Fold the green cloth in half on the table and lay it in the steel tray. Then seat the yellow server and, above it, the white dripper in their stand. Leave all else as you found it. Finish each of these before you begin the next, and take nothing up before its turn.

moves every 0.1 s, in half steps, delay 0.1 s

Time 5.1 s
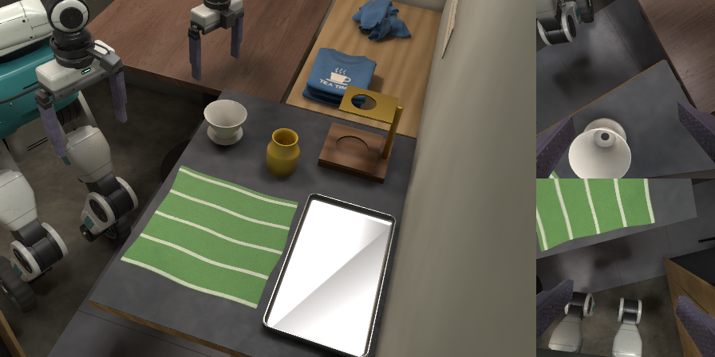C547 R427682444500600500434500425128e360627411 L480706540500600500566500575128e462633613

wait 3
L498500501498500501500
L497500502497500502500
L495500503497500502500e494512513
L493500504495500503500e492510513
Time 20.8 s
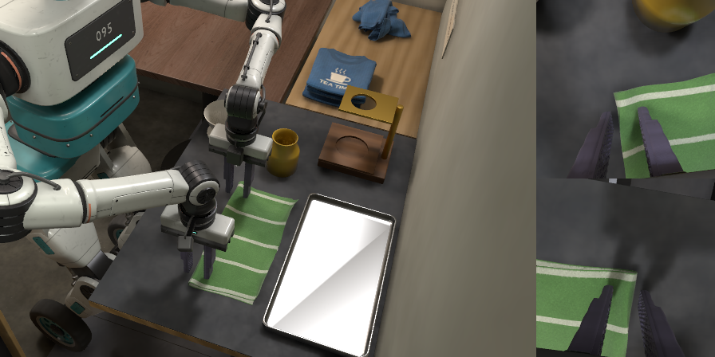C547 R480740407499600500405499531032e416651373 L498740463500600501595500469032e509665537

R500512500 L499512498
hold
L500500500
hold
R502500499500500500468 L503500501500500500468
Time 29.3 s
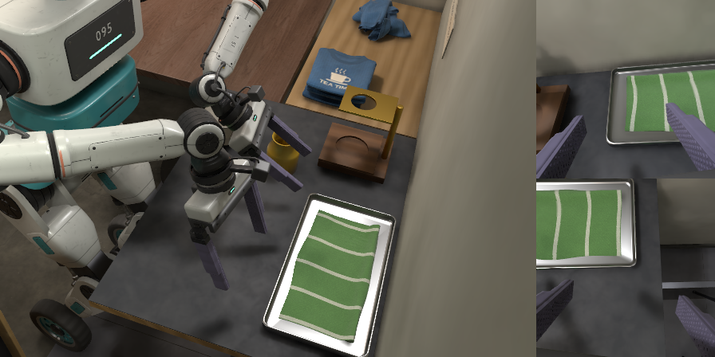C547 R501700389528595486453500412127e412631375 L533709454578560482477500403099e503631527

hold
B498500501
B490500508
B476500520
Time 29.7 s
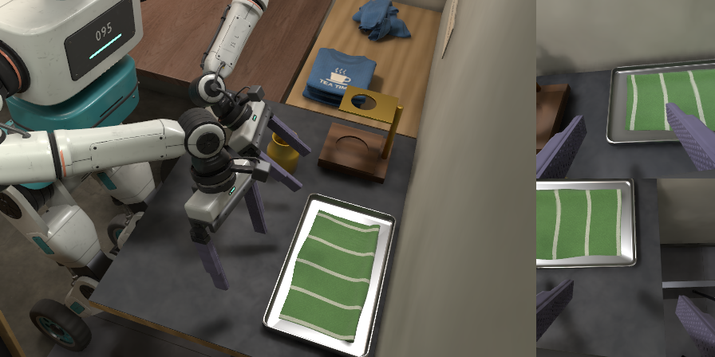C547 R501701390527595486453500412127e412631375 L532709455578560482478500402099e503631528

R498496504 L498496504 B462499532
R499494506 B452498540
B450498541
L500500500 B456499537
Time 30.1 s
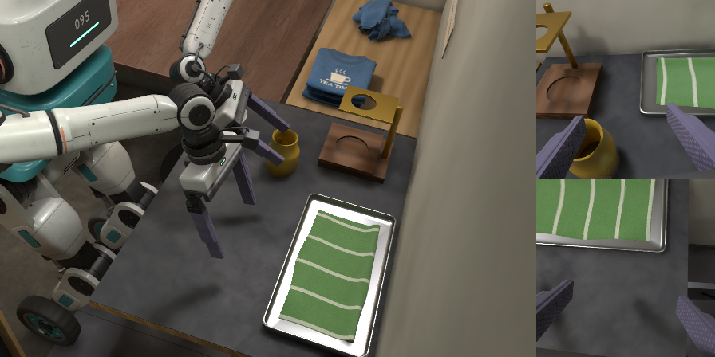C547 R496700409529595489462500407127e409631383 L520709477579560490488500401099e487631543

B467499528
B483499515
R501504494 L502502496
hold
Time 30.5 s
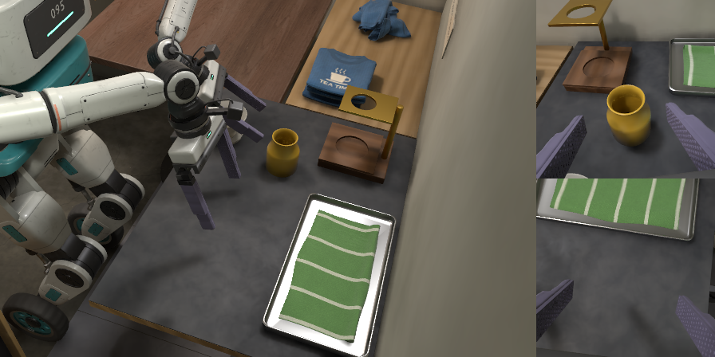C547 R491700421530595490469500405127e406631391 L510709491580560496495500400099e469631558

hold
hold
R498498501
hold
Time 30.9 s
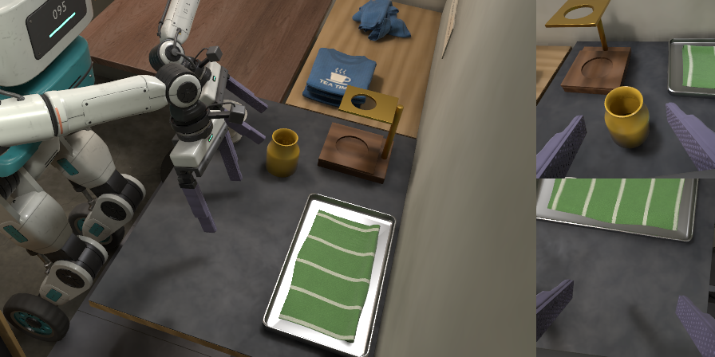C547 R491700420530595491469500405127e406632390 L511709490580560496495500400099e469631557

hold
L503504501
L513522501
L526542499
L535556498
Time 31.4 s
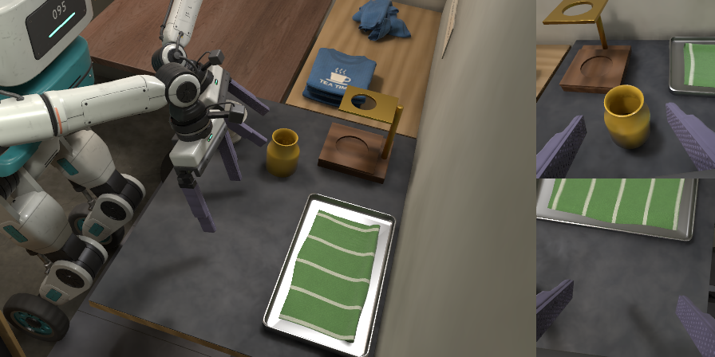C547 R491700420530595491469500405127e406631390 L513712490580560496495500400099e470632557

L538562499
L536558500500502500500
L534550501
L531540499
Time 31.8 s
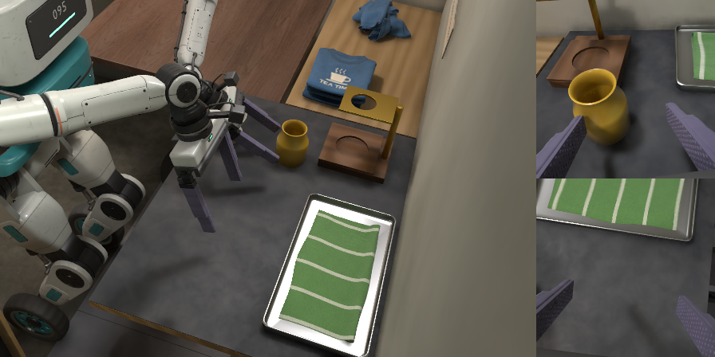C547 R491700420530595491469500405127e406631390 L521725490580560496495500400099e471641555

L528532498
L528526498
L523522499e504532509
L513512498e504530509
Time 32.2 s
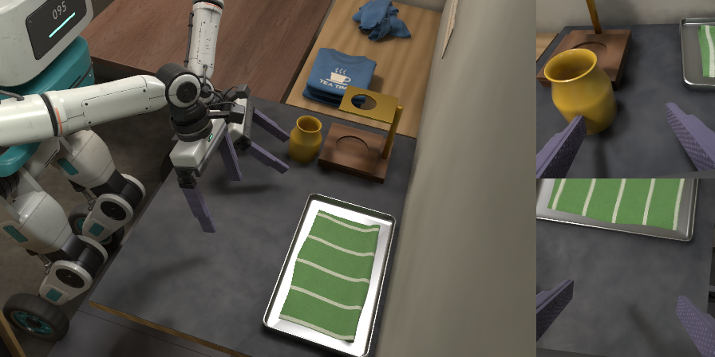C547 R491700420530595491469500405127e406631390 L527732490580560496495500400099e472647554

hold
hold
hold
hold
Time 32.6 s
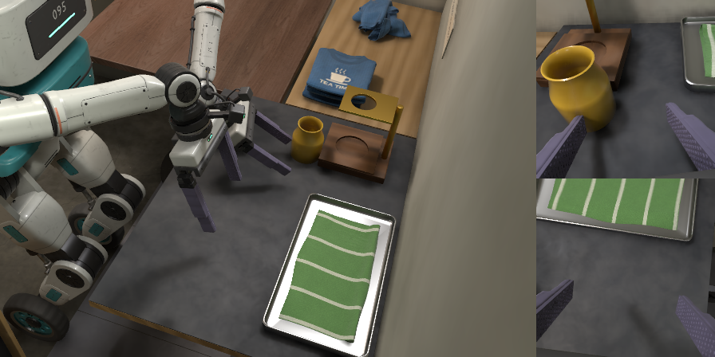C547 R491700420530595491469501405127e406632390 L528733489580561496495500400099e472651555

L487482506499502498500
L478466514
L495466532
L523476549
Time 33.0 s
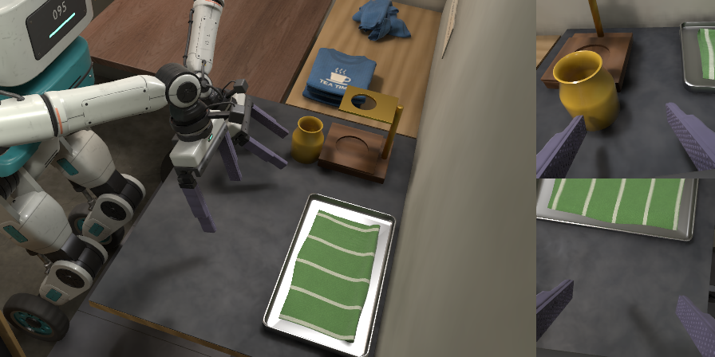C547 R491700420530595491469501405127e406632390 L525728492580560495494500400099e473648558

L540490553
L543498543
L541508526
L535516510
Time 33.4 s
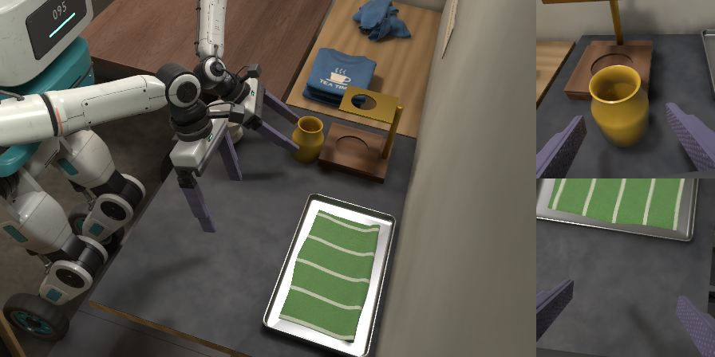C547 R491700420530595491469501405127e406632390 L534726502580560495494500400099e473645568

L535522503e503532501
L535524498e503538501
L532524498e501524494
L527518497e501514490
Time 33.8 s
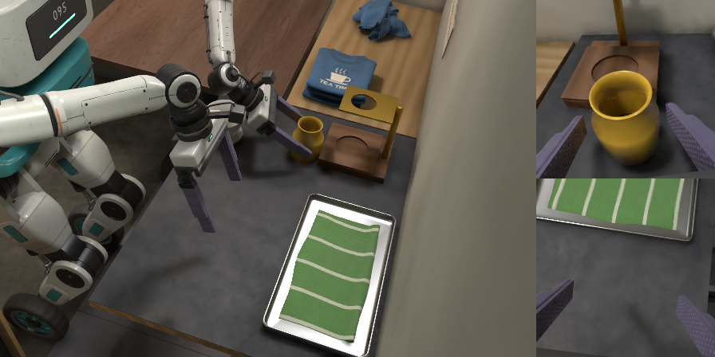C547 R491700420530595491469500405127e406632390 L542731503580560495494500400099e473651569

L516510499
L504504499
hold
hold
L498500501500500500460
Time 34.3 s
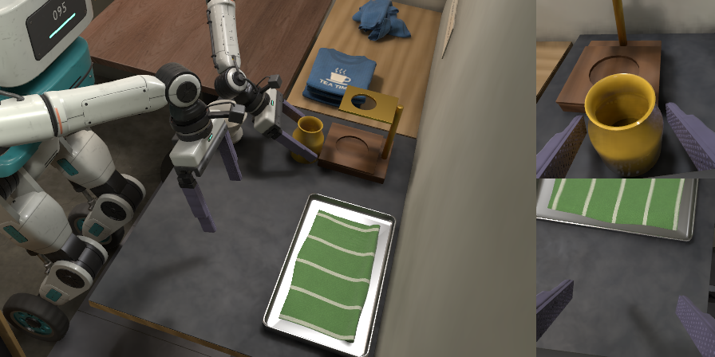C547 R491700420530595491469500405127e406632391 L545733502580560495494500400099e473653567

L500500500500500500460
L500498500500500500460
hold
L500500500500500500460
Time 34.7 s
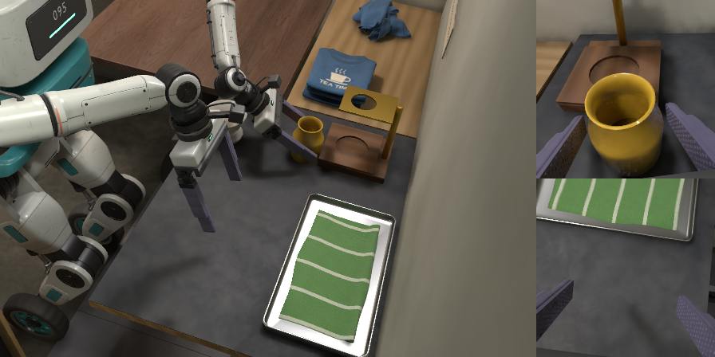C547 R491700420530595491469500405127e406632391 L545733502580560495494500400089e473653567

L500500500500500500490
L500496500500500500490
L498480501500500500490
L497460502
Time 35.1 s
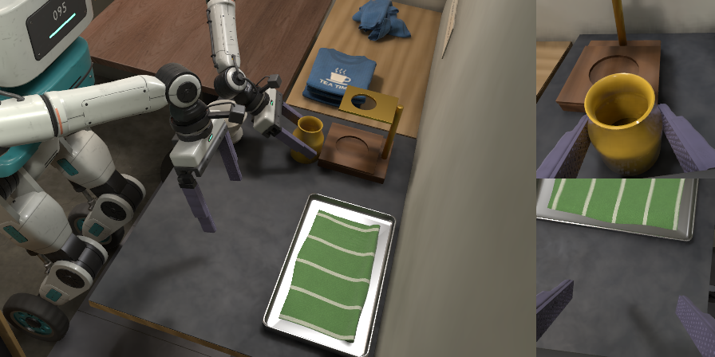C547 R491700420530595491469500405127e406632390 L544733502580560495494500400079e473653567

L496456501
L497460499
L500476500
hold
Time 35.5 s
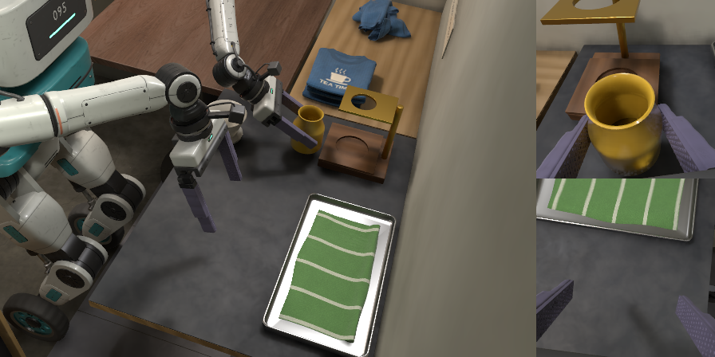C547 R491700420530595491469500405127e406632390 L544724503580560495494500400079e473648570

hold
hold
hold
L527500501
L556500501
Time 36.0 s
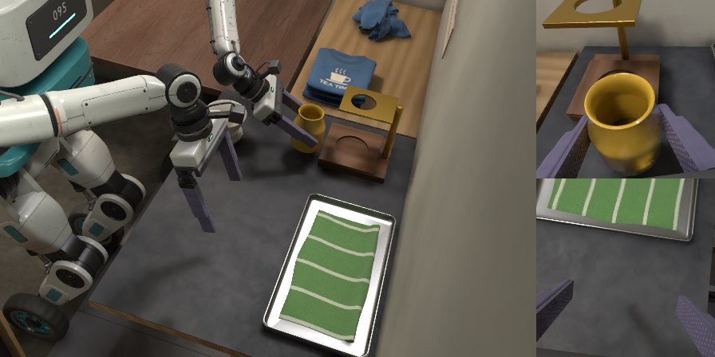C547 R491700420530595491469500405127e406632390 L544724503580560495494500400079e473647570

L570502501
L575500501
L577498500
L573500502e501520466
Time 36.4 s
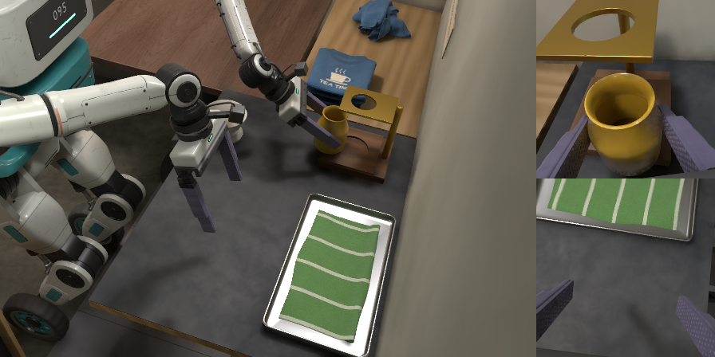C547 R491700420530595491469500405127e406632390 L561724503580560495494500400079e473651566

L559500502e499514469
L542502501
L526504499
L516510499
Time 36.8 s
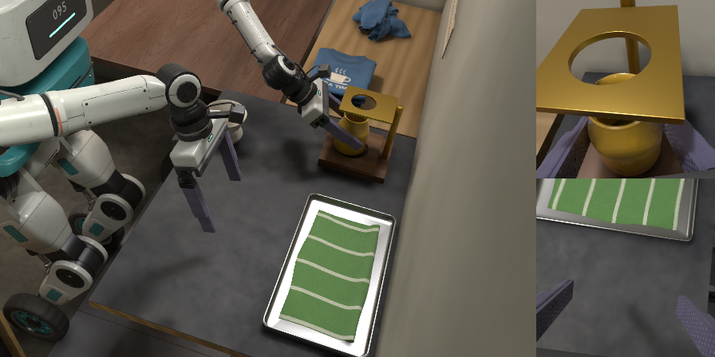C547 R491700420530595491469500405127e406632390 L572725504580560495494500400079e473655560

L507512500
L502514499
L500510500
L500502500
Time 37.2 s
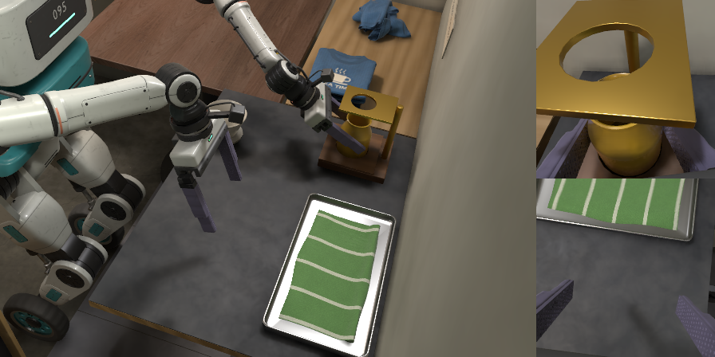C547 R491700420530595491469500405127e406632390 L574728503580560495494500400080e473658557

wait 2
L500502500500500500540
L500502500500500500540
L500502500500500500540
L500500500502500499534
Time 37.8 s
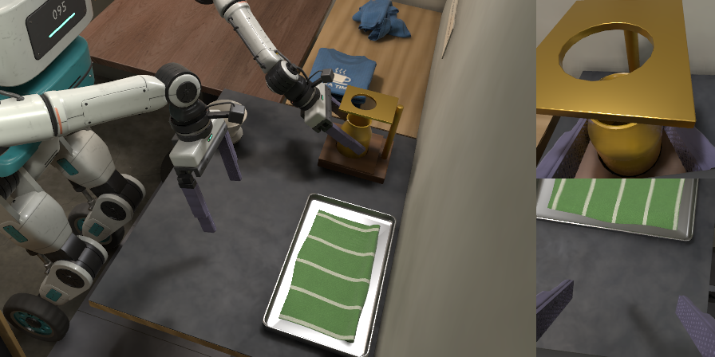C547 R491700420530595491469500405127e406632390 L574728503580560495494500400094e473658557

hold
hold
hold
hold
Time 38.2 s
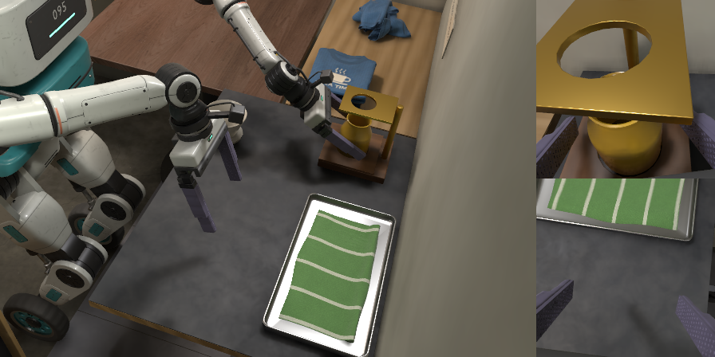C547 R491700420530595491469500405127e406632390 L574728503580560495494500400128e473658557

hold
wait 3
L489490502
L468474502
L448458501
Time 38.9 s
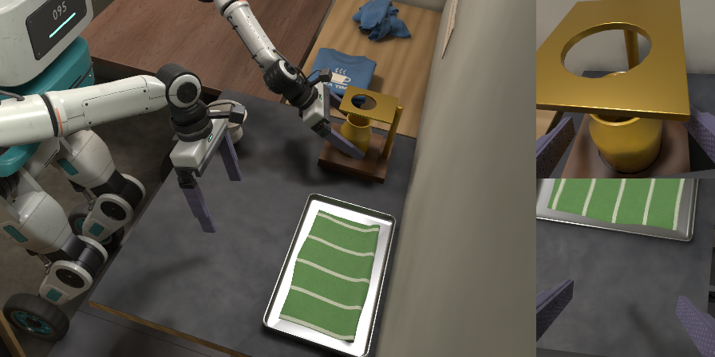C547 R491700420530595491469500405127e406632390 L572726504580560495494500400128e473657558

L436450504498500501500
L422450506
L409454508e492444546
L400466511
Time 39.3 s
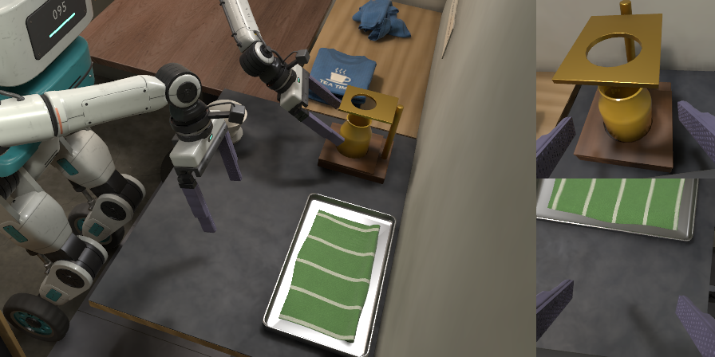C547 R491700420530595491469501405127e406632390 L556716504580560494493499400128e473646569

L390482515
L386494516501500502500
L386496516
L386498516e494482513
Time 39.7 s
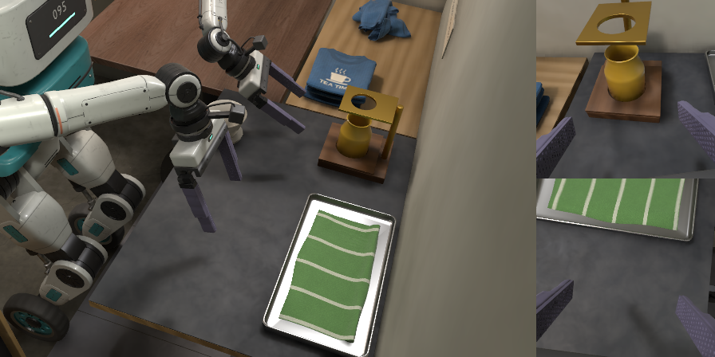C547 R491700420530595491469501405127e406632390 L532712508580560494493500400128e471639578

L384498517501498502500
L384498517
L386496516
L388496516
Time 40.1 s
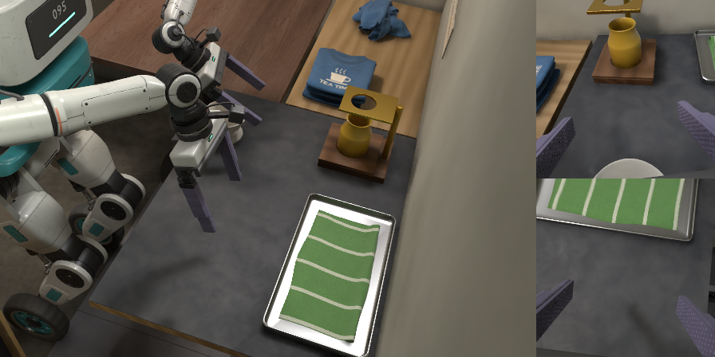C547 R491700420530595491469501405127e406631390 L506711511580560495493500400128e470636580

L393498516502500503500e503496469
L411500514e502496460
L438500508501498502500
L464500504
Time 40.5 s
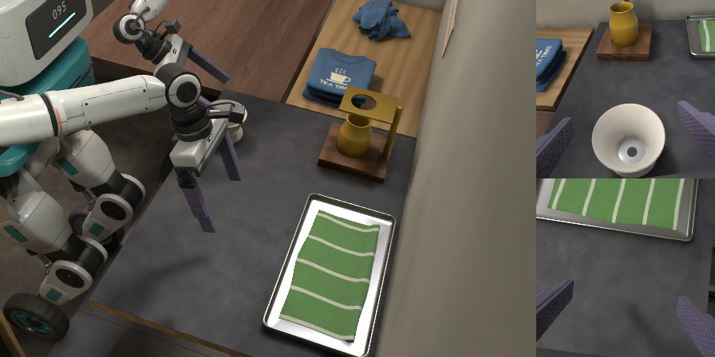C547 R491700420530595491469500405127e406631390 L485710514579561495493500400128e471635574

hold
L497502499
hold
hold
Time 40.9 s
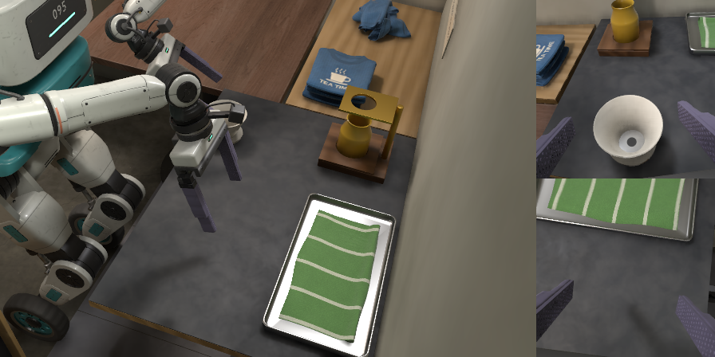C547 R491700420530595491469500405127e406631390 L482710514579561495494500400128e471636571

hold
L512522499
L526544499
L535554498
L535556498
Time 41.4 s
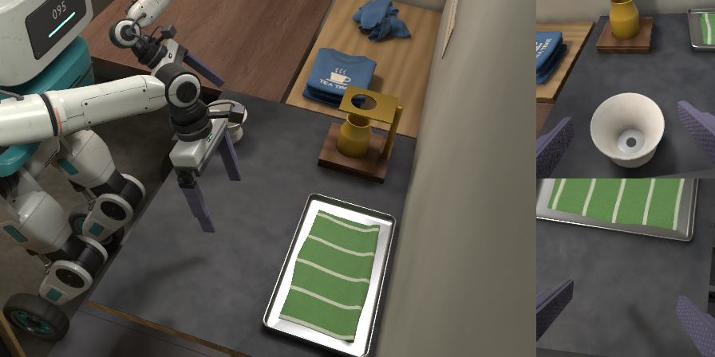C547 R491700420530595491469500405127e406631390 L485715514579561496494500400128e472639571

L531546499
L526536499
L522530500
L519524499
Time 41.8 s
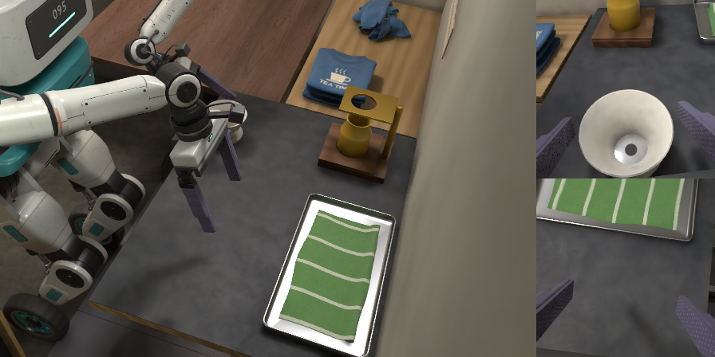C547 R491700420530595491469500405127e406631390 L492725514579561496494500400128e473644571

L512512499498500501500
hold
L500500500
hold
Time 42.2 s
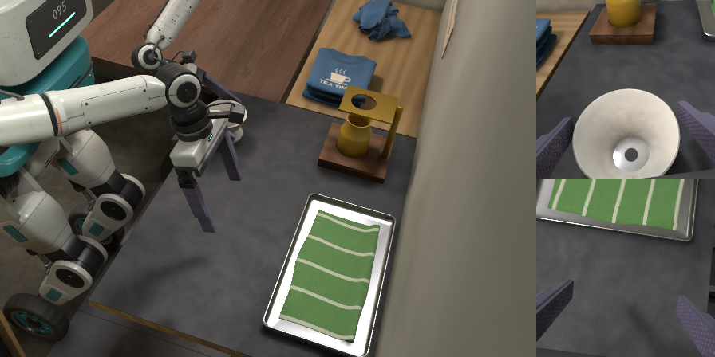C547 R491700420530595491469500405127e406631390 L495728514579562495494500400128e473646572

L500500500500500500460
L500500500500500500460
L500500500500500500460
L500500500500500500460
L500500500500500500490
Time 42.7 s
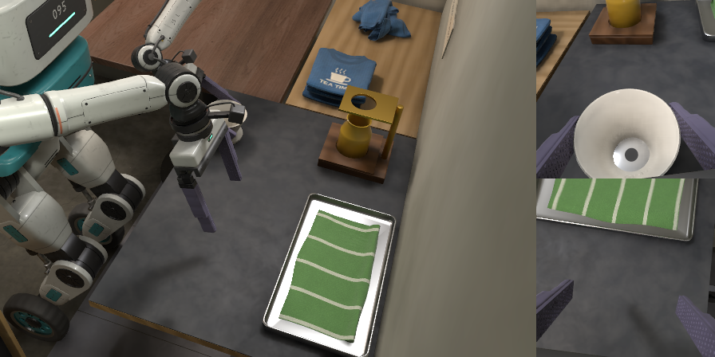C547 R491700420530595491469500405127e406631390 L495728514579562495494500400107e473646572

L500500500500500500490
L500496500500500500490
L500472500
L506442498
L527426494
L552426492
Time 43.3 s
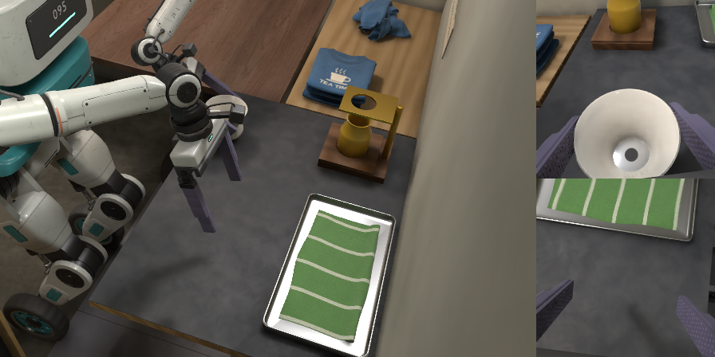C547 R491700420530595491469500405127e406631390 L495722514578562495494500400107e472642574

L578430487
L593432484
L600432484e485464517
L600432484
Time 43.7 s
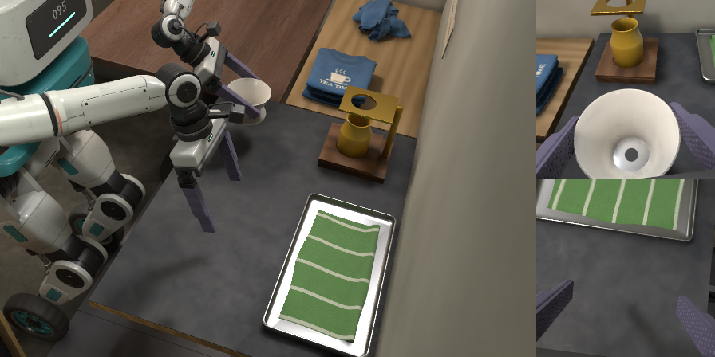C547 R491700420530595491469500405127e406631390 L511707511578562495494500400107e469632581

L600432484
L600434484
L600434484501500497500
L599434482
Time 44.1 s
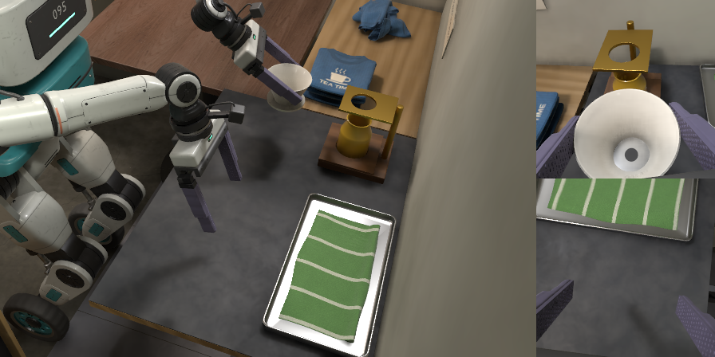C547 R491700420530595491469500405127e406631390 L534692508578562495494500400107e467627581

L595446485
L589462486e507504460
L580482490e507508460
L572496493
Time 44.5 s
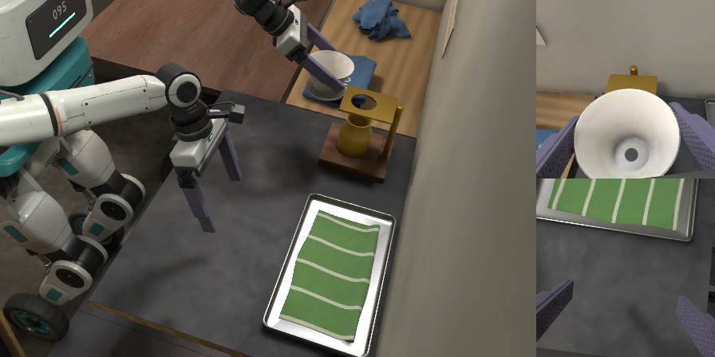C547 R491700420530595491469500405127e406631390 L555680505579562496494500400107e468627574

L568508493
L563514494
L554514495
L541510497
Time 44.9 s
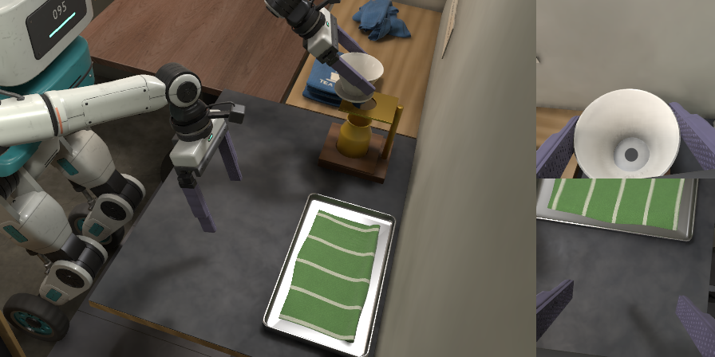C547 R491700420530595491469500405127e406631390 L571680504579562495494500400107e470632565

L522508497
hold
hold
hold
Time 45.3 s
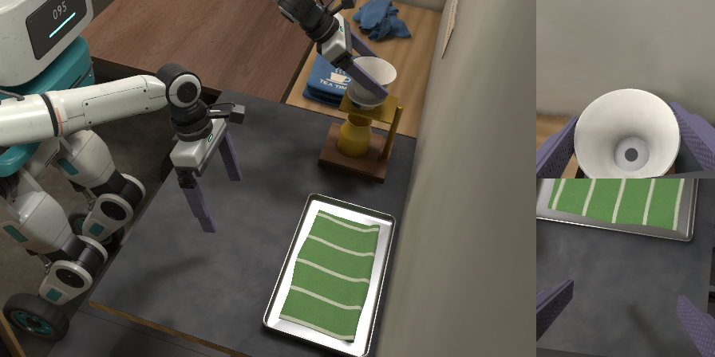C547 R491700420530595491469500405127e406631390 L577682503579561495494500400107e471636560

hold
L498504501
L497508499
L499510498
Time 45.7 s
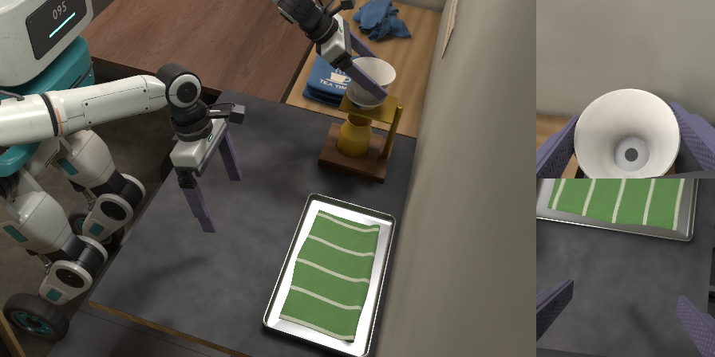C547 R491700420530595491469500405127e406631390 L576683503579561495494500400107e471636560

L499510498
L499510498
L498512501
L498510501
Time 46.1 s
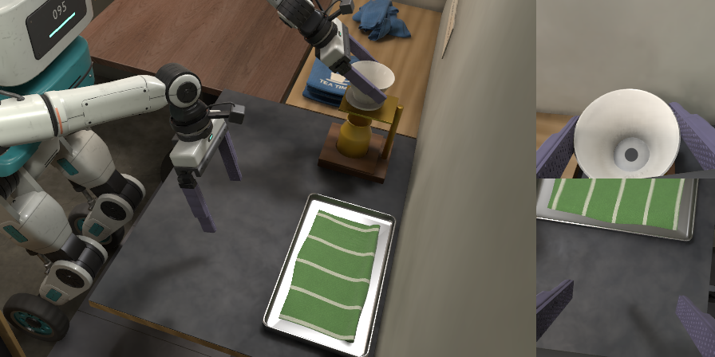C547 R491700420530595491469500405127e406631390 L576685503579561495494500400107e471637560

L500510500
L500510500
L500508500
L500506500
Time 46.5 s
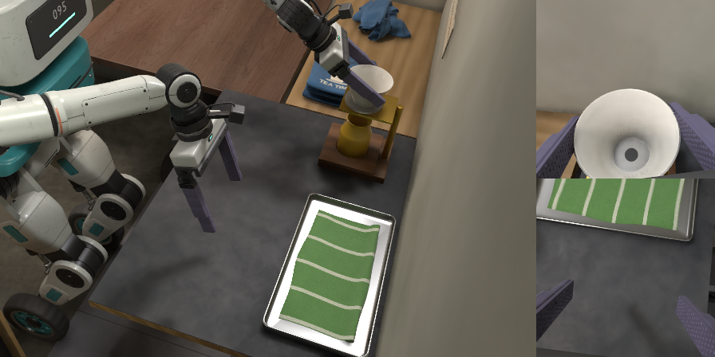C547 R491700420530595491469500405127e406631390 L576688503579561495494500400107e471638560

hold
L499504498
hold
hold
L500500500
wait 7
L500500500500500500521
L500502500
L500504500
L499504498502502499500
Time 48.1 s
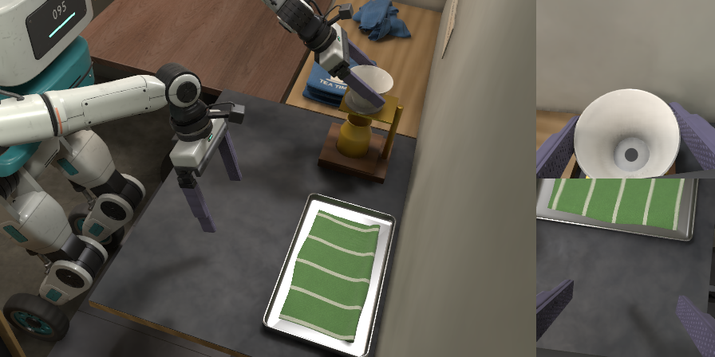C547 R491700420530595491469500405127e406631390 L576688503579561495494500400107e472639560

hold
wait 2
L501500502
hold
hold
